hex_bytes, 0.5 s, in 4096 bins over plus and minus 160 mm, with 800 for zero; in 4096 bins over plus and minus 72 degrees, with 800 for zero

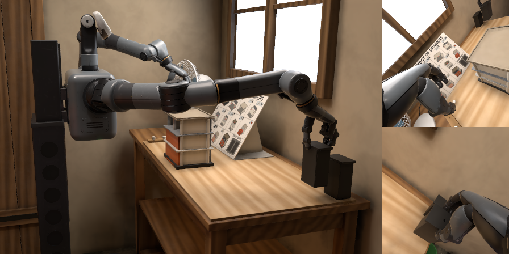R 402 322 1257, 0 100 0, 95 0 31, 48, tips 17 13 123, 26 77 125, 6 77 124, -14 42 57. L -53 244 1890, 0 100 0, -99 0 10, 50, tips 17 -13 123, 27 -80 124, 6 -80 124, -13 -40 67. Base. Camera 1262, 0 21 98, 100 -1 0

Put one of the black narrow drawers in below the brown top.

7FB8027FF800800800A8480080080080080080080080080080080080080080080080080080079380080080080080080080080080080080080043C7FE803
